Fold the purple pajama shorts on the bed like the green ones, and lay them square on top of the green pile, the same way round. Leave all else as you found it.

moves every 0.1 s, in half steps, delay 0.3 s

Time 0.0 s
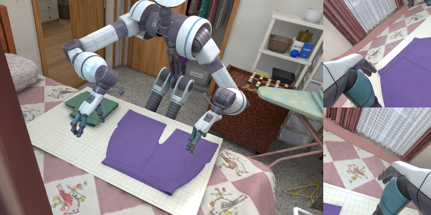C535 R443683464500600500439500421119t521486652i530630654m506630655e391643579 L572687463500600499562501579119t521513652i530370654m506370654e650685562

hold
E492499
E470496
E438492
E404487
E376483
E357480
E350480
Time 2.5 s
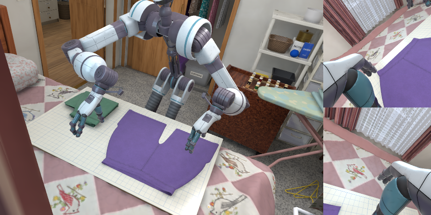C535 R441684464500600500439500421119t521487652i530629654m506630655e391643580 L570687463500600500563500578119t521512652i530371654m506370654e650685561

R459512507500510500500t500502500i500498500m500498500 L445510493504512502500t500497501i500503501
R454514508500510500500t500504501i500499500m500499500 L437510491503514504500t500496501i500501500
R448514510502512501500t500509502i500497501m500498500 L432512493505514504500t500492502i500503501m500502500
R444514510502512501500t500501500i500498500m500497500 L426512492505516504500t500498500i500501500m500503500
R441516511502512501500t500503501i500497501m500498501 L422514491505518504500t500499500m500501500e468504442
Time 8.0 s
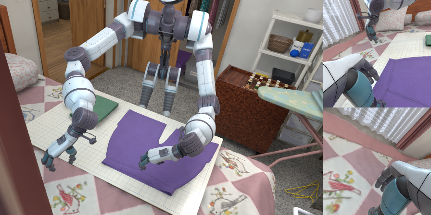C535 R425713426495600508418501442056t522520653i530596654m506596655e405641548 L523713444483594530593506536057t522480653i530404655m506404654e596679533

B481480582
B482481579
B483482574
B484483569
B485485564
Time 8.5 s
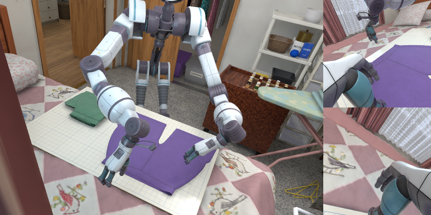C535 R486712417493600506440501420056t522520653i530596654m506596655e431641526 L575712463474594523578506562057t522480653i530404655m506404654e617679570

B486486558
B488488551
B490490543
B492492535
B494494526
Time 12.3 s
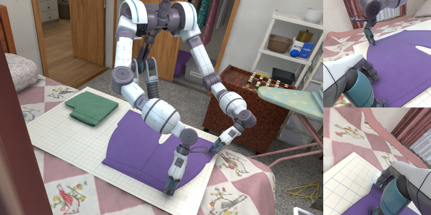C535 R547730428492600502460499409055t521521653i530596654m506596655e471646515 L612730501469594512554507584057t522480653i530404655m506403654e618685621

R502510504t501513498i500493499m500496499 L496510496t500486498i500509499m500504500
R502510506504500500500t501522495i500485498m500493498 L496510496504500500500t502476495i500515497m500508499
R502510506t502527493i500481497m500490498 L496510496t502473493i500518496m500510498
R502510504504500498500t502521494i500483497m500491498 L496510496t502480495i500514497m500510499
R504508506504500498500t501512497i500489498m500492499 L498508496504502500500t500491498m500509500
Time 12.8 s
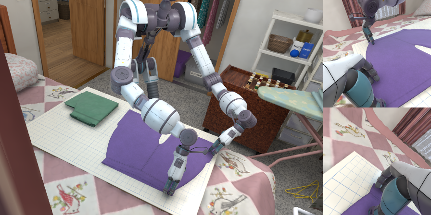C535 R548730428494600505459502409050t522524653i530595654m506595654e470646514 L611730500470594514555505583049t522475653i530408654m506405653e618684619

R504506506t500503501i500495500 L498508498t498520506i500489504m500500503
R504506506504500500500t499498502i500499501m500496501 L498508498504500498500t498518506i500489504m500495503
R504506506t499495502 L498508498t499515504m500498503
R504506506504500500500t499495502i500501501m500498501 L498510496504500498500t499502501i500500501m500497503
R502508504t499494503i500502502 L496510496i500502500m499501502
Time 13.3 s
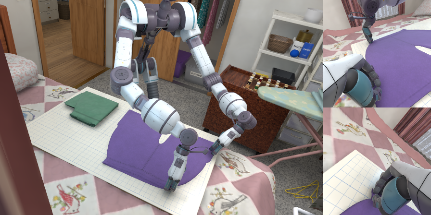C535 R548731430494600507459504409006t523551647i530574651m506581652e470646514 L610730499470594516556504583013t523453649i530424652m506417652e617683617

R502508504504500498500i500501501 L496510496t500492499i500504499m499498501
R502508506t500502500i500498500m500498500 L496510496504500500500t501483496i500509497m500500501
R502510506t501506499i500496500m500497500 L498510494t502476493i500514496m500502500
R504510506t501511496i500493498m500495499 L496510494504502498500t503477492i499514496m500503500
R504510506504500500500t501512496i500492498m500494499 L496510496504502498500i499510497m500503500
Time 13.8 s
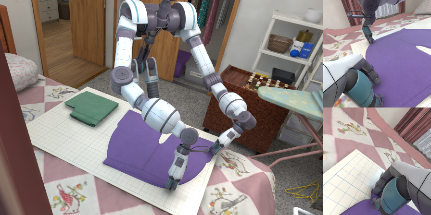C535 R549731431495600508459505409013t522544651i530576653m506579653e470646514 L609730498471594517556503583025t521465653i530418654m506420652e617682616

R504510506t501514495i500490497m500494498 L498508496t501491497i500507498m500503500
R504508506t501513495 L498508496504500500500t499516506i501492503m499494504
R504508506504500500500t502514495i499489497m500496499 L498508496t499514506i500495503m499497504
R504510506t502514494m500496499 L498508496t499510504i500497502m499499504
R504510506t502515494i499488496m500496499 L496508494i500502501
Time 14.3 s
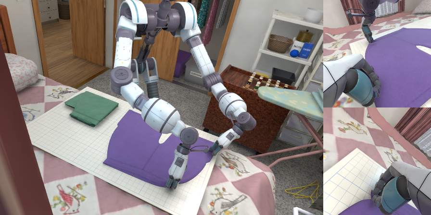C535 R549731432495599510459507409000t522552649i530571652m506572652e470646514 L609730496472594519557501582000t523443647i529429651m506426650e616681613

R502510506504500498500t503516494i500487495m500496499 L498510494504500498500t500497500i500504500m500499503
Lt500496500i500504500m500499503
Ri500486495m500496499 L500510498i500505500m500499503
Rt503517493 Lt500497500i500504500m500499503
Rm500496499 Lt500497500i500505500m500500503
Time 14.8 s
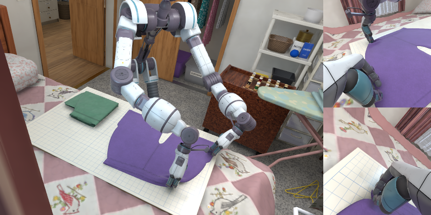C535 R550731433496599511459508409000t522553649i529570653m506569652e470646515 L608730495472594520557499582006t521455653i530426655m506431651e616680612

R502512502i500486495m500496499 Li500505500m499500503
Ri500485495 Lt500497500i500505500m499501502
Rt503518493m500496498 Lt500496501i500506500m500495502
Rm501495498 Lt500496500i500506499
Rt503519492i499485494 Lt500495499i500504499m500497502
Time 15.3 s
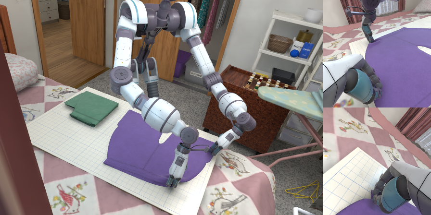C535 R550730433496599511459509409000t522553650i530570653m506568652e469646514 L607730495473594520557499582000t522450653i530433655m506435653e616680611

Lt501487495i499510496m500502501
R502512502m500495498 Lt503476490i499516493m500505499
Lt504470487i498521491m500507498
Lt504472488m500505498
hold
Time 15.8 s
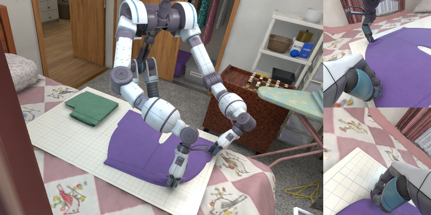C535 R550730434496599511459509409000t522553650i530569653m507568652e469646515 L607730495473594520557499582000t521449654i530436655m506436652e616680611

Li494517492
hold
R502510502t502514495i499488496m500497499 L502508502t504478490i494512494m500503499
R502508502t501510497i499491497m500498500 L502506502t503490496i495504497m500499501
Rt501508497i499492497m500499499 L504506502t502502500i497498500m500496503
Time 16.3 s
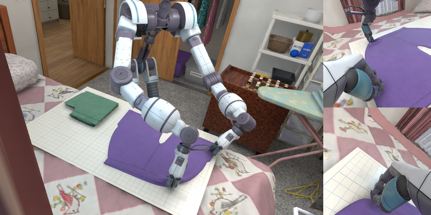C535 R550730434496599511459509409000t522553650i530569653m506567652e469646514 L607730495473594520557499582000t520445652i535440654m506438651e616680611

R500508498500500502500t501501500i500497499m500501501 L506506504500500502500t503510501i500494499m500492503
R498508496t500492501i500503500m500505501 L506506506t503507501i500495500m500494503
R498506496t500489502i500506501m500507501 L506506506t502508501i500492500m500490503
R498506496500500502500t500490502 L504506504t500503501i499496501m500492504
R496506494t500490502i500510502m500507501 L504508504500500502500t500505500i499495500m500489503
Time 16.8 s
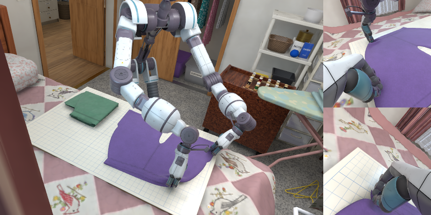C535 R550730433496599511459508409000t521552651i530569654m506568653e469646514 L608730495472594520557499582000t519448652i531435654m506436652e616680612

Rt500495501i500510502m500504501 L504508506i499498500m499490504
R496506494498498500500t500496500i500513502m500506501 L504508506500498502500t500506500i500495500m499486503
R496508494t500499500i500510502m500503501 L502508504t500502500i500498500m499490503
R496508494500500502500t500496500i500511501m500505500 L502508504500500500500t500504500i500496500m499488503
R496508494t500498500i500508501m500502500 L502508504500500500500
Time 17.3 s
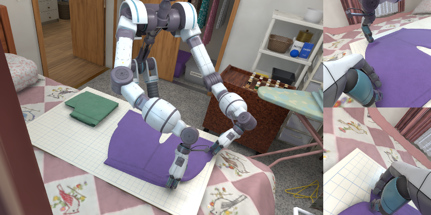C535 R549730432495599510459507409017t521538654i530574654m506577654e470646514 L609730497472594519557500582009t521457653i530427654m506428653e617681613

R496508494500500502500t500495500i500511501m500505500 L502510504500500502500t500506500i500495500m500487503
R496508494t500498500i500507501m500501500 L502510504t500503500i500498500m500490502
R496508494t500495500i500509500m500504500 L502510504t500505500i500495500m500487502
R496510494500500500500t500497500i501506500m500501500 L502510504500500500500t500502500i500497500m500490502
R496508492498500502500t500494500i501509500m500505500 L502508504t500505500i500494500m500488502
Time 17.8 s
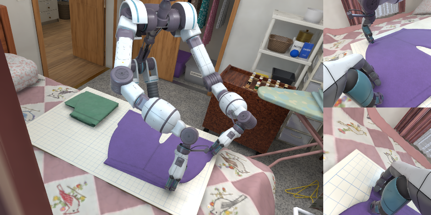C535 R549730431495599509459506409028t521535653i530584655m506583655e470645514 L610729498471594518556502583022t521463653i530422655m506420654e617682615

R496508494t500497500i501506501m500502500 L504508506500498502500t500503500i500497500m499491502
R496508494t500495500i500509501m500506500 L504508506t500506500i500495500m499489502
R496508494500500500500t500497500i500506501m500503500 Lt501503500i500498500m499493502
R496508492t500494500i500509500m500506500 L502508504t501506500i500495500m499492501
R496508492t501497500i500505500m500502500 L504508504500500500500t500503500i500497500m499494501
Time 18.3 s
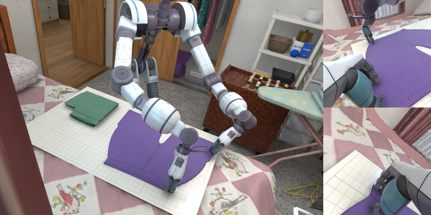C535 R548730430494600507459504409040t521529653i530591654m506588655e470645514 L610729499470594516556504583036t521468653i530415655m506410655e618683617

R496506494500500502500t501495500i500508500m500504500 L504508504t500506500i500494500m500491501
R496506496i500507500m500504500 L502508502t500506500i500494500m500490501
Rt500497500m500505500 Li500495500
R498506496500500500500 L500508500500498498500t500503500
R498508498498500500500 L500510502498496494500
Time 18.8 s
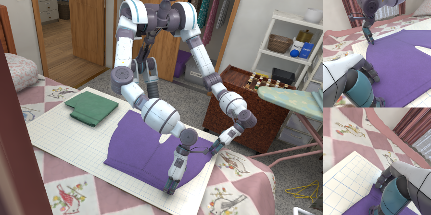C535 R548730428493600506459502409051t521523653i530596654m506593655e470645514 L611729500470594515556505583048t521475653i530409655m506404655e618684619

R498508500496500502500i501502501 L500512504496494492500m499497501
R498510500496500504500i501501501 L500514504495494490500
L500514502496496492500t500501500m498499500
Ri500499500m500499500 Lm498500500
R498510498t500502500 Lt500501500i500501500m499498500
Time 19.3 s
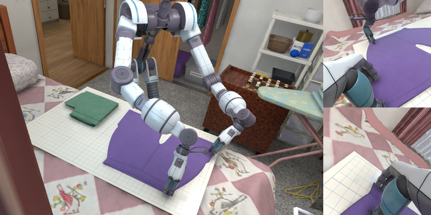C535 R547730428493600503460500409058t522520653i530600654m506598655e470645514 L611730501472595511554505584058t521479653i530404655m507399655e618686622

Rt500506499i499496499m500498499 Lt500496500i500503500m500501500
Rt500510499i500494499m500497499 Lt500492500i500505500m500503500
R498510498498500502500t500508499 L502512500500498500500t500491499i500506499
Ri500497500m500498500 L502512502498498502500m500504500
R498510500t501508499i500495500m500497500 L500512500t500491499i500506499m500506500
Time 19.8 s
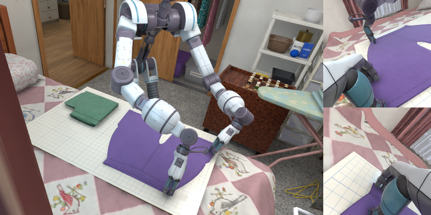C535 R547731428492600502459499409056t522521653i530598655m506597654e470645514 L611730501476597509553505585057t522479653i530405655m506399654e618687625

R500510500t501509499m500497500 L498512498t500495500i500503500
R500510502t502516498i500491499m500494500 L496512496t500489498i500507499m500508499
R500508502t502518497i500489498m500494499 L498512496500498500500t500493499
R500508504t502520496i500487498m500492499 L498512496t500489497i500508498m500509499
R502508504t501513497i500492499m500494499 L498510498t500494499i500505500
